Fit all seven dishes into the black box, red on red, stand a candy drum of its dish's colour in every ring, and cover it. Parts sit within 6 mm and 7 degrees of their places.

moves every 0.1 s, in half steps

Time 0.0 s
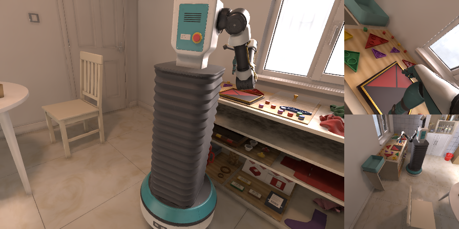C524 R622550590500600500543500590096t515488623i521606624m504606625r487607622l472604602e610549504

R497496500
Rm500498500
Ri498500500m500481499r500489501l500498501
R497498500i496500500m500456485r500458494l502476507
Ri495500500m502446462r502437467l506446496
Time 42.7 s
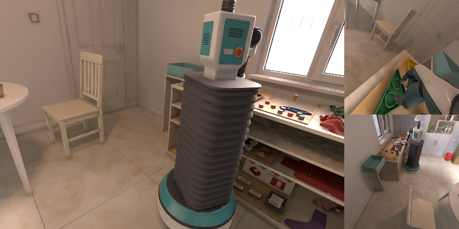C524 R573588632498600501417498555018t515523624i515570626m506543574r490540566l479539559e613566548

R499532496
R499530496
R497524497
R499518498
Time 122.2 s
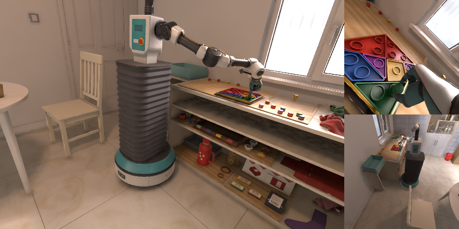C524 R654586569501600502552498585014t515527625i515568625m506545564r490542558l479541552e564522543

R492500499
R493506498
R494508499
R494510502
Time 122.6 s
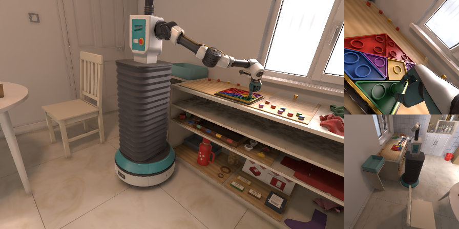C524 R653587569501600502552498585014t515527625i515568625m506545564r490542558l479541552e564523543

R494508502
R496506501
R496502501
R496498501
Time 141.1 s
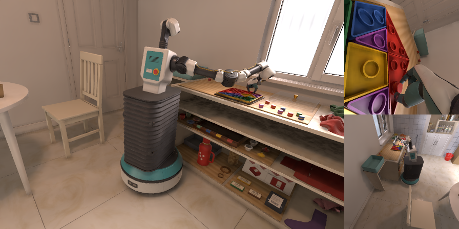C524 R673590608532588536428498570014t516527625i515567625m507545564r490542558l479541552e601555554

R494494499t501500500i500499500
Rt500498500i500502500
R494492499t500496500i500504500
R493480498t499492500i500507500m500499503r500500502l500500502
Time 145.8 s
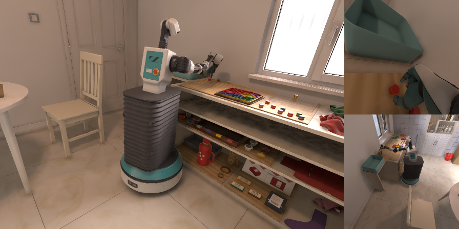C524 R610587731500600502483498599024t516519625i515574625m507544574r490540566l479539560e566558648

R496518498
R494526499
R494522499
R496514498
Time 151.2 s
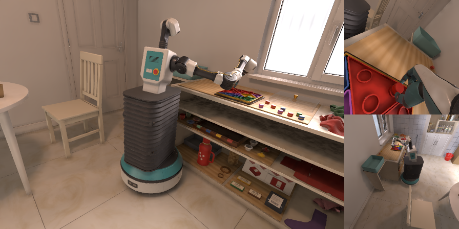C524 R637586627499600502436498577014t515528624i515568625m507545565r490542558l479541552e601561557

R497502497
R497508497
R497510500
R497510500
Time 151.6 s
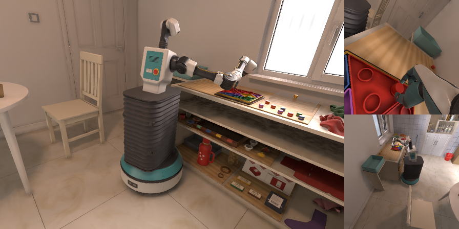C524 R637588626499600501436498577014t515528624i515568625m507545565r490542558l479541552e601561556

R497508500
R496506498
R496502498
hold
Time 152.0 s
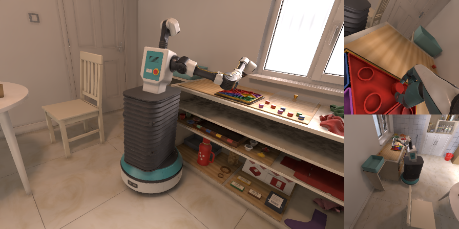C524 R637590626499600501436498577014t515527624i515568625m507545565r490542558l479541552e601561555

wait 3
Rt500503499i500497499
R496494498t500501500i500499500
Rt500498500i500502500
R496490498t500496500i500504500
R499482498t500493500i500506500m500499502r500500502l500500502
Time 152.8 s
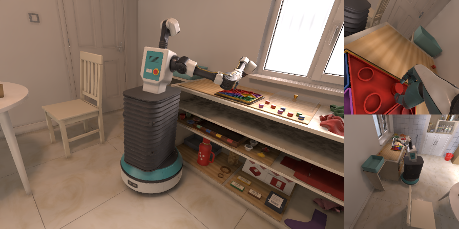C524 R637589626499600502436498577017t515525624i515570625m507545565r490542558l479541552e601561555

R500470503i500504500m500499505r500498503l501498503
R509468527500510500500m500499507r500497504l501497503
R520470556500522500500m499500506r500498503l501498503
R530482591500534500500m499500504r500500502l500500502
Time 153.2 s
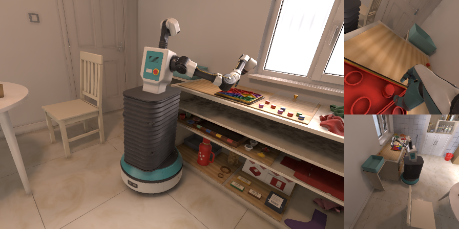C524 R640584633499600502444498583024t515520624i515574625m506544572r490539562l479538556e602565564

R533488612500540500500r500500502l500500502
R530494627499546498500m500500502r500500502
R526494628499548498500r500500502l500500502
R518496631499550498500
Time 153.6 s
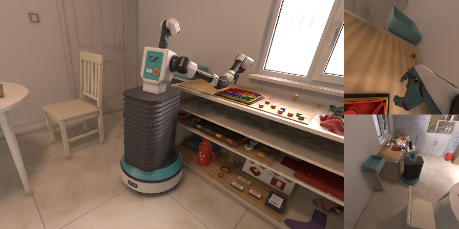C524 R646583654498600502467498594025t515519624i515575625m506543574r490539564l479538558e600572592

R512496629500550497500r500501501l500501501
R506498631500552497500r500501501
R500498631500552497500
R490498631500552497500r500500501
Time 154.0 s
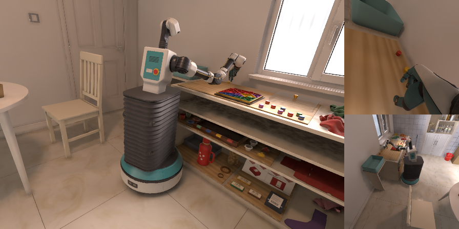C524 R648583683499600502504498600025t515519624i515575625m506544574r490540566l478539559e592571616

R482496630500550497500
R475496628500550497500
R468498629500550497500
R459500625500550497500
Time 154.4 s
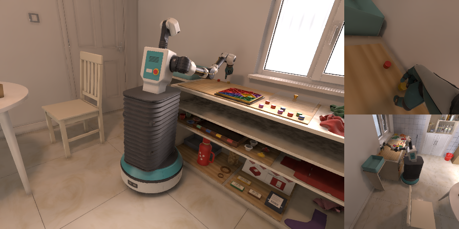C524 R643583708499600502536499593025t515519624i515575625m506544574r490540566l478539559e581564635

R456500618500546497500
R461502595500538497500
R470504571500528497500
R476510550500522497500e471428528
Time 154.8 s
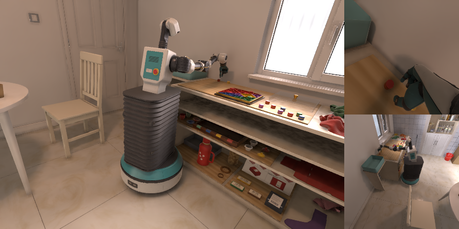C524 R637584726500600501557499582025t515519624i515575625m506544574r490540566l478539559e570551647

R478512533500516497500e478442520
R479516519500510497500
R488510507
R492506499
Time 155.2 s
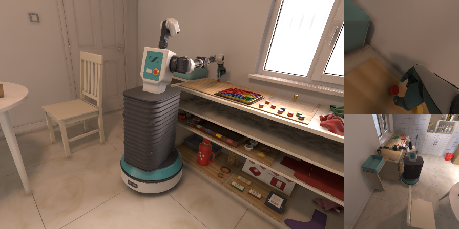C524 R634587730501600501562498579025t515519624i515575625m506544574r490540566l478539559e567544650

R495500494500500500500
hold
hold
hold
R495506497
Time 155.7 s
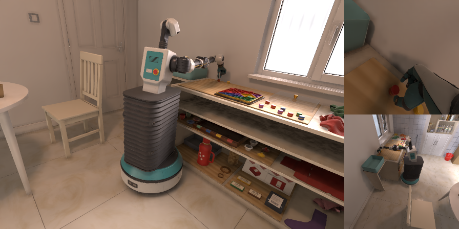C524 R635587730501600501562498579025t515519624i515575625m506544574r490540566l478539559e567544650

R495516497
R495524497
R493522495
R493518495
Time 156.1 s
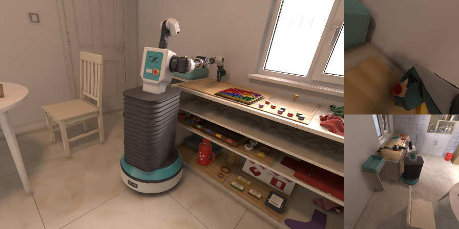C524 R635592730501600501562498579025t515519624i515575625m506544574r490540566l478539559e567544650

R493508495
hold
hold
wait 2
Rt500505500i500496500
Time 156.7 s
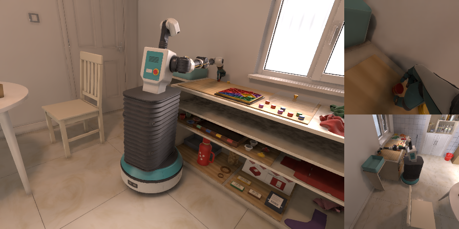C524 R635593730501600501562498579024t515520624i515575625m506544574r490540566l478539559e567544650

hold
Rt500505500i500496500
Rt500504500i500496500
Rt500504500i500496500
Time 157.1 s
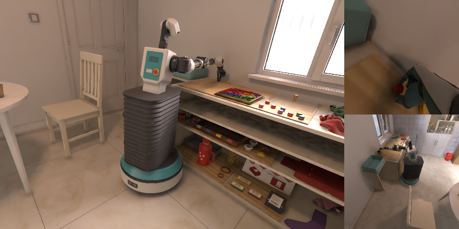C524 R635593730501600501562498579016t515526624i515570625m506544574r490540566l478539559e567544650

Rt500504500i500496500
Rt501500500i500499500
Rt501504499i501496499m500500499r500500499
R495494494t501506498i501493498m500500497r500500497l501500497
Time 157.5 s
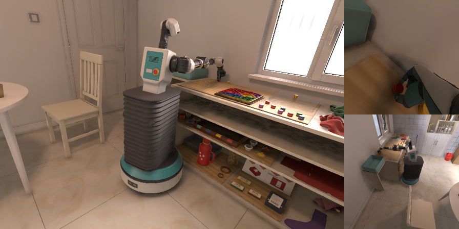C524 R635593730501600501562498579014t515527624i516568625m506544574r490540566l478539559e567544650

R495476494
R497458493t500507499i500494499m500500497r500500497e502500499
R497450484500494500500t500507499m500500497r500500497l500500498e508532494
R499458473500486500500m500500497r500500497l500500498e514560489
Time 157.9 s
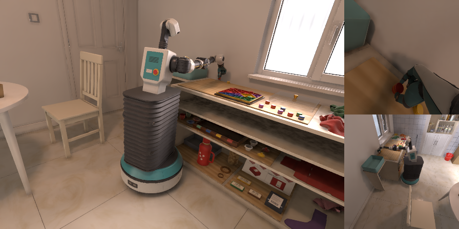C524 R635587730501600501561498579014t515527624i515568625m506544570r490540562l479539556e567546649

R500462464500480500500m500500497r500500497l500501498e517554483
R503464459500476500500
R507470438501466502500i501493499m500500497r500501498l500501498
R510480417501454502500
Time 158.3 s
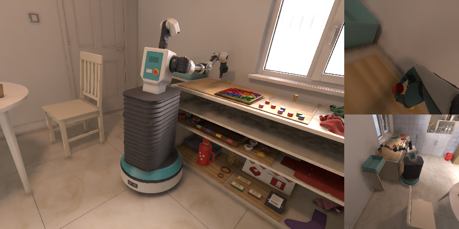C524 R636581722501600502547498588013t515527624i515568625m506544567r490540559l479540554e571557645

R517488394500444500500
R520492381500440500500m500501499r499501499l500501499
R522494372500440500500
R523496369501446502500
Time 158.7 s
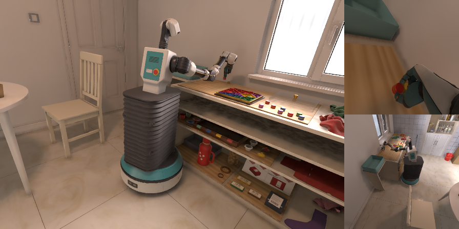C524 R641581697501600502507498600014t515527624i515568625m506545565r490541558l478541552e583568631

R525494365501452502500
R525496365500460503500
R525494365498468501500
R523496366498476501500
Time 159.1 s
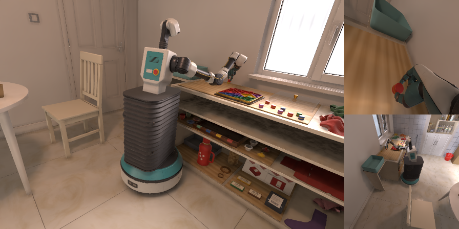C524 R646581672501600502481498598014t515527624i515568625m506545565r490541558l478541552e594571612

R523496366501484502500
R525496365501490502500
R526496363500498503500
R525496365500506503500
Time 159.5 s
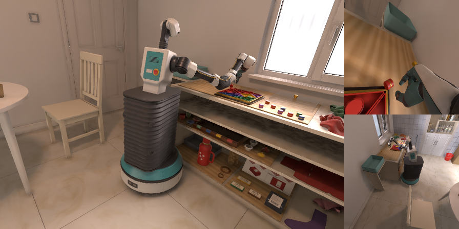C524 R651581646500600502475498597006t515532623i516563624m506545565r490541558l478541552e601571586

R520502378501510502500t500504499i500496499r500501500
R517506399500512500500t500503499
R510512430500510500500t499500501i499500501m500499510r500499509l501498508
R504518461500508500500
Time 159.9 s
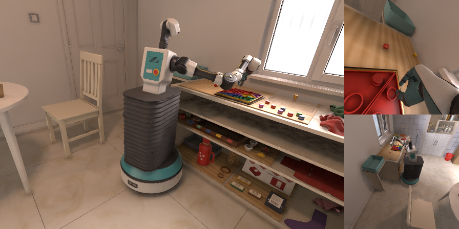C524 R654583628500600502482498598003t515534623i515561625m506543570r490541563l479540556e602562560

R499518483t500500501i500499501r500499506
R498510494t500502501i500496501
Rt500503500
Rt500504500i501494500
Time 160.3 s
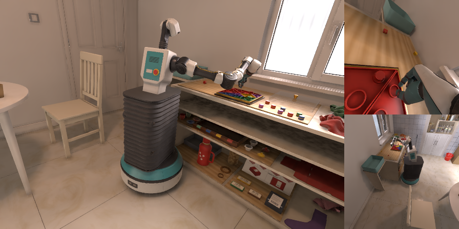C524 R654585627500600502483498599000t515536624i516558626m506544574r490540566l479539560e601559555

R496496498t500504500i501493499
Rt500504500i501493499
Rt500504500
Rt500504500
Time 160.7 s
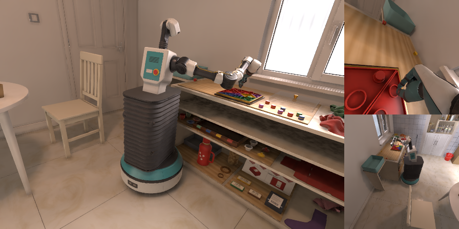C524 R654585627500600502483498599000t515540625i516552626m506544574r490540566l479539560e601559555

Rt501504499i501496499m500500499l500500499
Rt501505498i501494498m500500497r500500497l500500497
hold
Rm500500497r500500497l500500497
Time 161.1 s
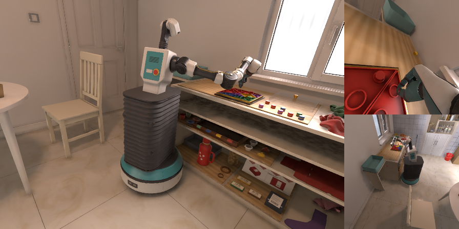C524 R654585627500600502483498599000t515540624i517551625m506544572r490540564l479539557e601559555

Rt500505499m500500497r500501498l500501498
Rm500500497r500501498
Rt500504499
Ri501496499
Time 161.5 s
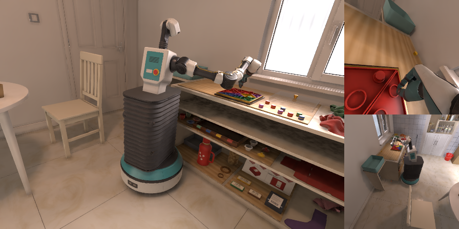C524 R654585627500600502483498599000t515540625i517551625m506544569r490541561l478540555e601559555

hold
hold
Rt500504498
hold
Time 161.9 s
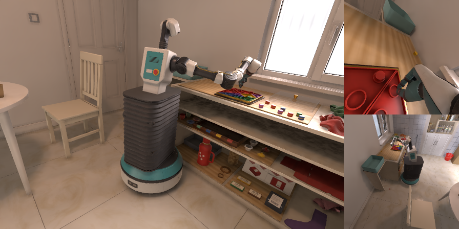C524 R654585627500600502483498599000t515540624i517551626m506544568r490541561l478540555e601559555

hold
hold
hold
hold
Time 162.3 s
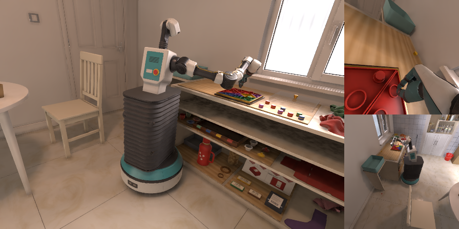C524 R654585627500600502483498599000t515540624i517551626m506544568r490541561l478540555e601559555

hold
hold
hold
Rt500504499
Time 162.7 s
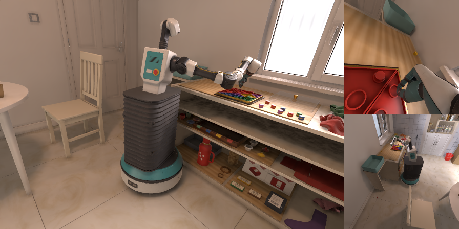C524 R654585627500600502483498599000t515540624i517551626m506544568r490541561l478540555e601559555

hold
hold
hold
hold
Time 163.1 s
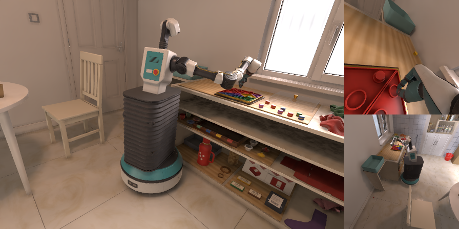C524 R654585627500600502483498599000t515540624i517551626m506544568r490541561l478540555e601559555

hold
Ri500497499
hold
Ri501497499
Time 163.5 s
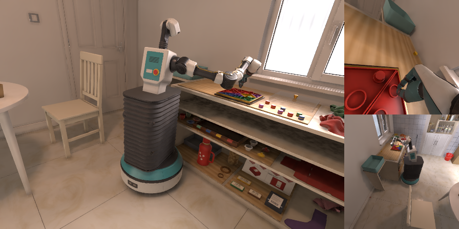C524 R654585627500600502483498599000t515540624i517551626m506544568r490541561l478540555e601559555

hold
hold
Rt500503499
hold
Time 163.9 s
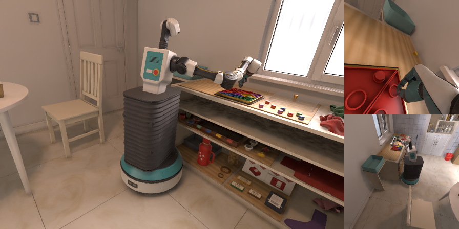C524 R654585627500600502483498599000t515540624i518551626m506544568r490541561l478540555e601559555

hold
R496476498t500502499i500498499
R494454499t500493500i499508501m500500502r500500501l501499501
R491426508t500481500i498522502m500500505r500499503l501499503
R485412520t500477500i498525500m500500505r500498504l500499504
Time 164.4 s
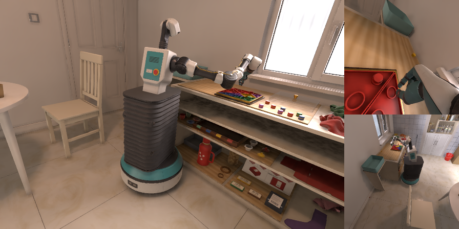C524 R654580627500600502483498599000t515536624i517555626m506544570r490541562l479540556e602560558

R471410547i498518499r500499503l500500502
R456422574r500500502l500500501
R444444596m500500501
R439466606
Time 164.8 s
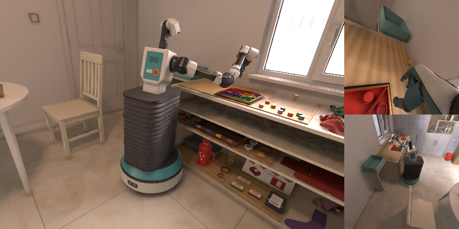C524 R647564640500600502483498599030t515516624i515578626m506544574r490540566l479539559e604564578

R437484610
R438492609
R444496596t500501501i500499500
R455496578
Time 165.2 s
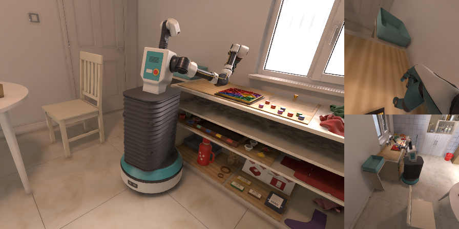C524 R636562661500600502483498599030t515515624i515578626m506544574r490540566l479539559e600569600

R466496553
R478496536
R487498518
R492498509
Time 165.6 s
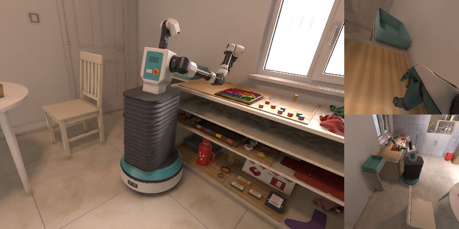C524 R632562669500600502483498599029t515516625i515577626m506544574r490540566l479539559e596570609

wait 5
R497496500
hold
hold
R497496500
hold
hold
hold
hold
R506496513500510500500t500503499i500496499
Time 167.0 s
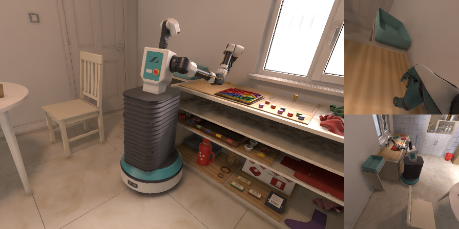C524 R631562670500600502483498599029t515516625i515577626m506544574r490540566l479539559e596570610

R516496533500522500500t501508499i501491499m500500497r500501498l500500498
R528496557500536500500t500503500i500497500m500500499r500501500l501500500
R538496572500548500500t501506499i501494499m500500498r500500498l500500499
R547496588500560500500t500498500i500503500m500500502r500500501l500500501
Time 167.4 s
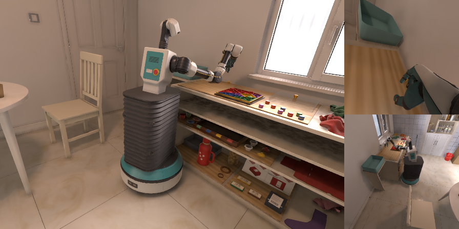C524 R637562679499600502504498600020t515522624i515571625m506543573r490541565l479539558e592567620

R554498595499566498500l500500501
R552506594500564497500
R549514586500560497500
R542526574500552497500
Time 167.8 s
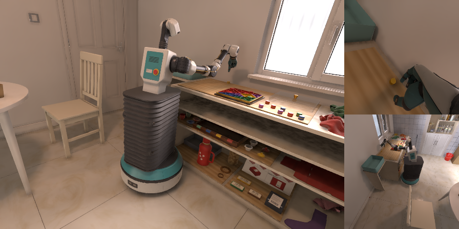C524 R647564697499600502544499590024t515520624i515574625m506543574r490541566l479539559e584557634

R533540561499542496500
R526552548499534496500
R523560541500530497500
R514566530502522499500
